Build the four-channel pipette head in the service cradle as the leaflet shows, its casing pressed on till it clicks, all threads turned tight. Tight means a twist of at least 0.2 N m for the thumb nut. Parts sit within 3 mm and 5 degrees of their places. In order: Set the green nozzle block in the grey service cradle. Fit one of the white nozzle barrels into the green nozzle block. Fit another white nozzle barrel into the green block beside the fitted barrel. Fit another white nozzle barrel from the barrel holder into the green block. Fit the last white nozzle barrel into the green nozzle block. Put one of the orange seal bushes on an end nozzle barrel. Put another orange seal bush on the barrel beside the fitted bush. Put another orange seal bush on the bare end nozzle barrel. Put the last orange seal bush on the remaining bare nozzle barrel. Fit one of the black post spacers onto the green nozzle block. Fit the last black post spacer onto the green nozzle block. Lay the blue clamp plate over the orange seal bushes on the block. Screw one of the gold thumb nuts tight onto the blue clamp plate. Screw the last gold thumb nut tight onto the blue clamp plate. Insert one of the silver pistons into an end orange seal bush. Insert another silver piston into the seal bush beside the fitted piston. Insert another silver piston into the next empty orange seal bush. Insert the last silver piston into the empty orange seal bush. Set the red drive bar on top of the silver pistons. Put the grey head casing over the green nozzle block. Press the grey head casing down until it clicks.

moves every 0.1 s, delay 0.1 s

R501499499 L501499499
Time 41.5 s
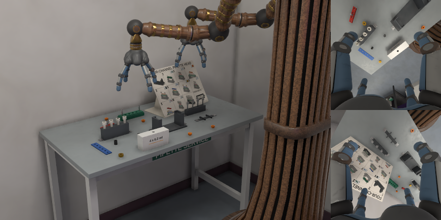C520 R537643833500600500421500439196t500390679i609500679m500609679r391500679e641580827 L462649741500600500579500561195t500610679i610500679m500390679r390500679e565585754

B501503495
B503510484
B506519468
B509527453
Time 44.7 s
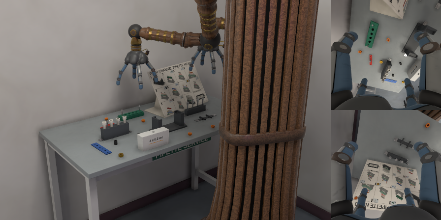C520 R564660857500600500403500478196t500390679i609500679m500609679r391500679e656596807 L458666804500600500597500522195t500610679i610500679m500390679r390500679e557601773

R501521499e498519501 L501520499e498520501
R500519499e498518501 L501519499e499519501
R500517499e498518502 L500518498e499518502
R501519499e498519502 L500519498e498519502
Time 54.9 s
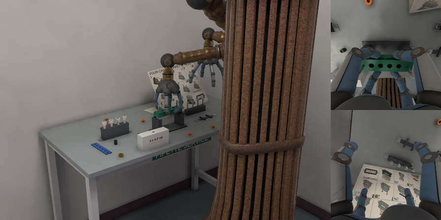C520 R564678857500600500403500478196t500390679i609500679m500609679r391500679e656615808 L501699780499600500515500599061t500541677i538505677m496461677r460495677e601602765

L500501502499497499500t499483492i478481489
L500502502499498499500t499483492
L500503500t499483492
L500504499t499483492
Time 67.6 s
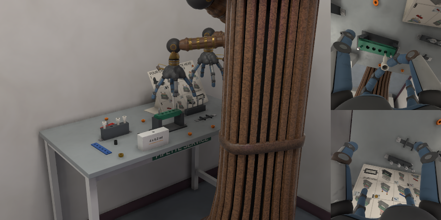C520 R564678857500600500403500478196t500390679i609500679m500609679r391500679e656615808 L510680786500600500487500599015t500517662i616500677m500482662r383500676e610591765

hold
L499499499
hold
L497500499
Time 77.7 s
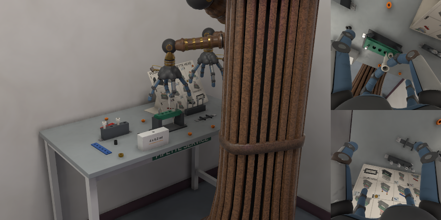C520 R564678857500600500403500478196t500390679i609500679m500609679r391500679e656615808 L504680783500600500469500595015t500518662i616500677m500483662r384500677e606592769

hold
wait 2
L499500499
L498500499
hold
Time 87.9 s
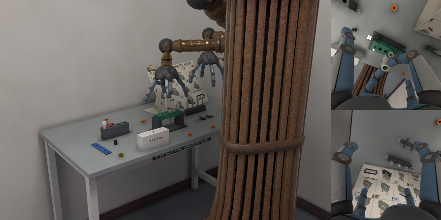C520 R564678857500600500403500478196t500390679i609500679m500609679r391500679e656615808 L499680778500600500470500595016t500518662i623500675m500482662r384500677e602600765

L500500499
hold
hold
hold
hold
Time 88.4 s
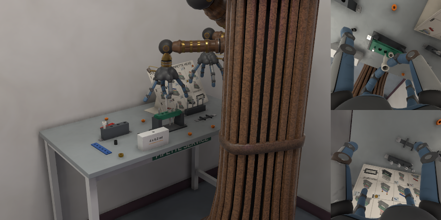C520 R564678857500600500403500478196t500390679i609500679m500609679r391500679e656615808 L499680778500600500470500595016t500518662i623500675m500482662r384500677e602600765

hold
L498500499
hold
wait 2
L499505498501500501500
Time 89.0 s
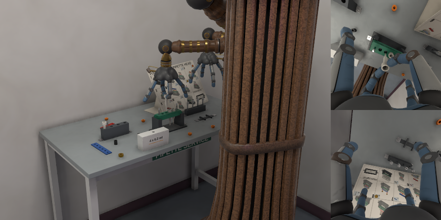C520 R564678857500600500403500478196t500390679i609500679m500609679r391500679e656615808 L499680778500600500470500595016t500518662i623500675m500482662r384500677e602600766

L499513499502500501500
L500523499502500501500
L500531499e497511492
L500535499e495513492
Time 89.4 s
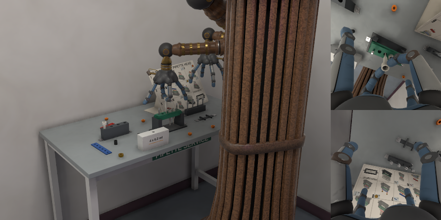C520 R564678857500600500403500478196t500390679i609500679m500609679r391500679e656615808 L499688779499600502470498595016t500518662i623500675m500482662r384500677e601603763

L500534498e494511494
L500527499e495508496
L500519499
L500509499
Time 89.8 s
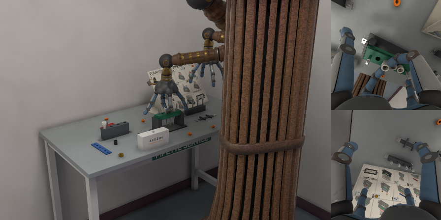C520 R564678857500600500403500478196t500390679i609500679m500609679r391500679e656615808 L499701779499600502470498595016t500518662i623500675m500482662r384500677e599607761

hold
hold
Lt500495497i505500497m500507496
Lt500498499i502500499m500503499
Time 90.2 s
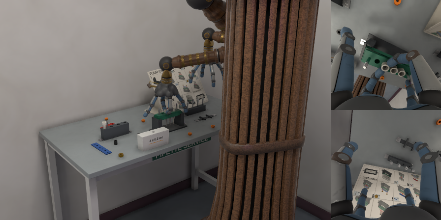C520 R564678857500600500403500478196t500390679i609500679m500609679r391500679e656615808 L499703779499600502470498595016t500518662i623500675m500482662r384500677e599607761

Lt500501500i501500500m500499500
Lt500501500i499500500
Lt500502499m500498499
L500498499t500502499m500498499
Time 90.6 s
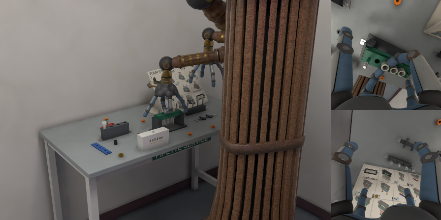C520 R564678857500600500403500478196t500390679i609500679m500609679r391500679e656615808 L499703779498600502470498595019t500519662i623500675m500480663r384500677e599607761

L499487498t500506500i508500495m500494500r490500495
L498475497i514500491r483500491
L492471491t500504501i516500489r483500490e497498505
L483475482499501500500i513500490r484500489
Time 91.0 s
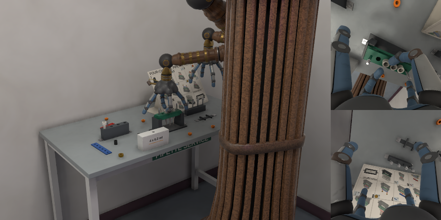C520 R564678857500600500403500478196t500390679i609500679m500609679r391500679e656615808 L498696778498600502470497595030t500525662i632500669m500475662r372500671e600605762

L471486472i510500492r487500491
L463498465500501499500i507500494r491500493e466525504
L458504462500502499500r493500495e459531500
L456505462e456530497
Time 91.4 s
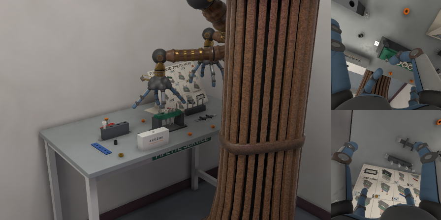C520 R564678857500600500403500478196t500390679i609500679m500609679r391500679e656615808 L485691766499600501472498596032t500526663i645500659m500474662r358500661e587615763

L455505466500501500500i503500497e452529496
L452505470500502500500e449529494
L449505476e446527491
L447505483500501500500e446523489
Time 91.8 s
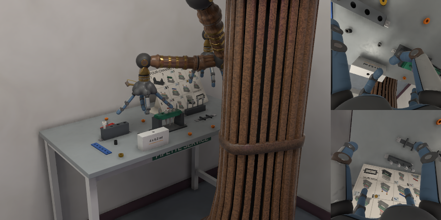C520 R564678857500600500403500478196t500390679i609500679m500609679r391500679e656615808 L464693752500600501474499597032t500526663i643500660m500474662r354500658e565627761

L448504489500501500500e447519489
L449503493500501501500e450516489
L453503496500501501500e455515484
L458503498501501501500e460510486
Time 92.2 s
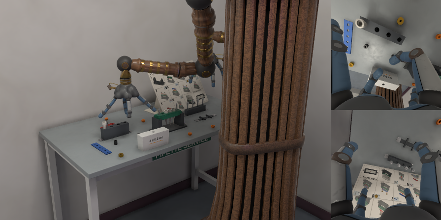C520 R564678857500600500403500478196t500390679i609500679m500609679r391500679e656615808 L442695748501600499476501597032t500526663i643500660m500474662r354500658e542635755

L461502498
L461502499501501502500
L460502500
L467505501501501502500
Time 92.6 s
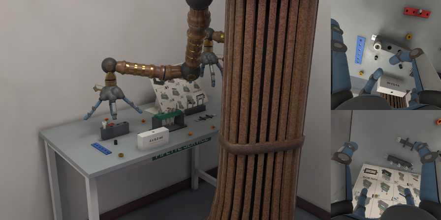C520 R564678857500600500403500478196t500390679i609500679m500609679r391500679e656615808 L424697747502600499478501597032t500526663i643500660m500474662r354500658e524635754

L478509500
L490507501
hold
L501498501500500501500
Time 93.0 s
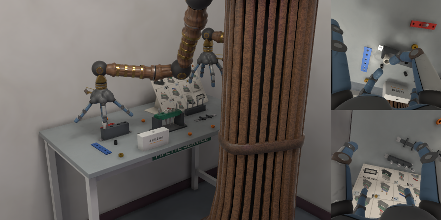C520 R564678857500600500403500478196t500390679i609500679m500609679r391500679e656615808 L416701747501600500478500598032t500526663i643500660m500474662r354500658e519634755

hold
hold
hold
hold
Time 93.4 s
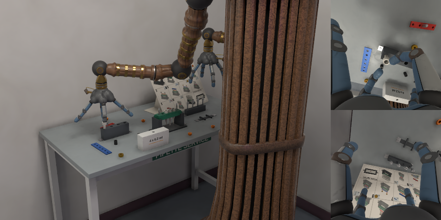C520 R564678857500600500403500478196t500390679i609500679m500609679r391500679e656615808 L416701747501600500478500598032t500526663i643500660m500474662r354500658e519634755

hold
L503498500
hold
hold
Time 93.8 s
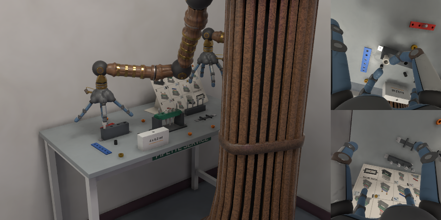C520 R564678857500600500403500478196t500390679i609500679m500609679r391500679e656615808 L416700747501600500478500598032t500526663i643500660m500474662r354500658e519634755

hold
L501506500
L502513500500500501500
L502515500
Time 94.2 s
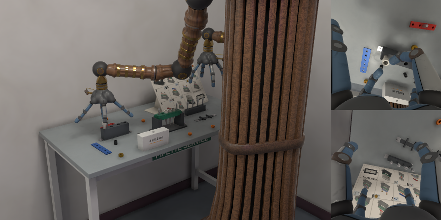C520 R564678857500600500403500478196t500390679i609500679m500609679r391500679e656615808 L416704748500600500478500598032t500526663i643500660m500474662r354500658e520634754

L502513500
L501507500
hold
L501499499
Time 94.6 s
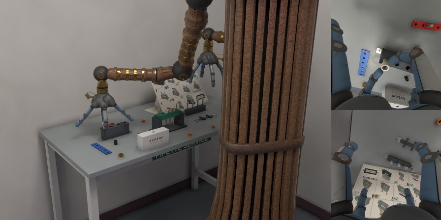C520 R564678857500600500403500478196t500390679i609500679m500609679r391500679e656615808 L416707748500600500478500598032t500526663i643500660m500474662r354500658e520635753

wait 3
Lt500495500i503500497m500504500
hold
Lt500495500m500504500
Lt500495500m500505500
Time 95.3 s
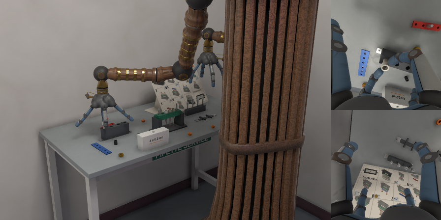C520 R564678857500600500403500478196t500390679i609500679m500609679r391500679e656615808 L416707748500600500478500598024t500521663i643500660m500477663r354500658e520635753

Lt500495500
Lt500495500m500505500
Lt500499499i503500497m500502498
Lt500497496i500499500m500507494r504500503
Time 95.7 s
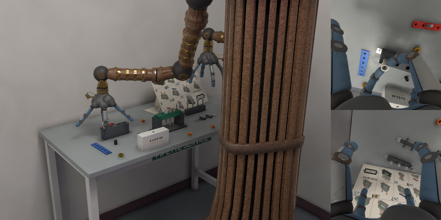C520 R564678857500600500403500478196t500390679i609500679m500609679r391500679e656615808 L416707748500600500478500598018t500517663i643500661m500480664r354500658e520635753

Lt500494494i496500503m500511491r507500506
Li493500506r508500506
Li492500506m501510494r508500506
Li495500504r508500506
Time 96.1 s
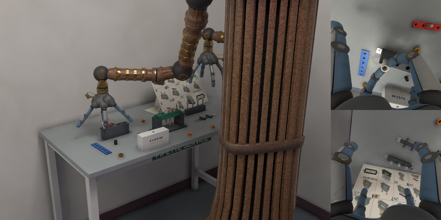C520 R564678857500600500403500478196t500390679i609500679m500609679r391500679e656615808 L416707748500600500478500598015t500517661i636500666m499482661r362500664e520635753

L501492499i496500503r508500505
L501480499i496500503m500509495r508500505
L502466500i497500502r508500505
L502455500t500494496r508500505
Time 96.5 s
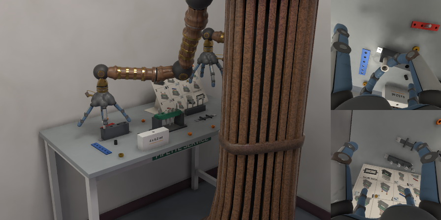C520 R564678857500600500403500478196t500390679i609500679m500609679r391500679e656615808 L416702748500600500478500598015t500517661i630500670m500482661r371500670e520634755

L503451500r509500505
L505453501
L515461504m500510494r506500503
L528472509e521489523
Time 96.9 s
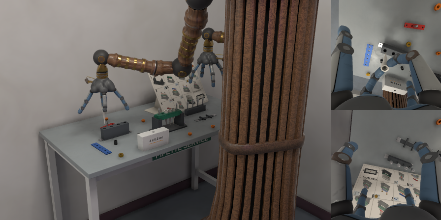C520 R564678857500600500403500478196t500390679i609500679m500609679r391500679e656615808 L418682748499600500478500598015t500517661i627500673m500482661r380500675e521631759

L540479514e534478538
L548482518e542469546
L551483518e545462547
L551484517e546457544
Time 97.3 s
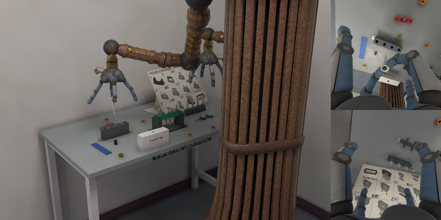C520 R564678857500600500403500478196t500390679i609500679m500609679r391500679e656615808 L435673754498600501478499598015t500517661i627500673m500482662r383500677e539620776

L551485517e548465529
L551485517
L551484516
L550483517
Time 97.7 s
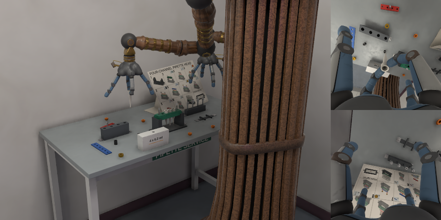C520 R564678857500600500403500478196t500390679i609500679m500609679r391500679e656615808 L456666762499600500478499598015t500517661i627500673m500482662r383500677e561609783

L550484517
L550484517
L549487517
L547490516e548481486
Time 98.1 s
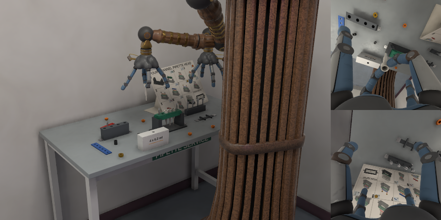C520 R564678857500600500403500478196t500390679i609500679m500609679r391500679e656615808 L478659769499600500478499598015t500517661i627500673m500482662r383500677e584599780

L539501513
L528517509
L516532505
L506543502
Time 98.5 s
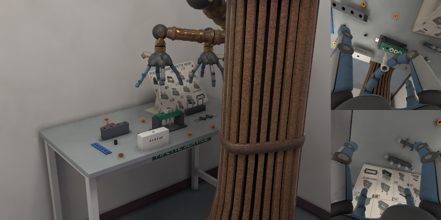C520 R565678857500600500403500478196t500390679i609500679m500609679r391500679e656615808 L493663774499600500478500598015t500517661i627500673m500482662r383500677e598596773

L501543500e499513490
L500534499
L500521498
hold
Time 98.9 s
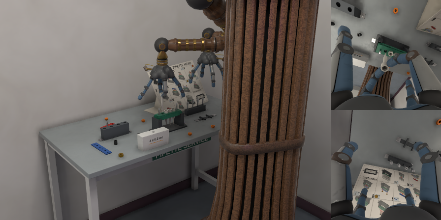C520 R564678857500600500403500478196t500390679i609500679m500609679r391500679e656615808 L494680775500600499478501598015t500517661i627500673m500482662r383500677e597600770

L500501499
hold
hold
hold
hold
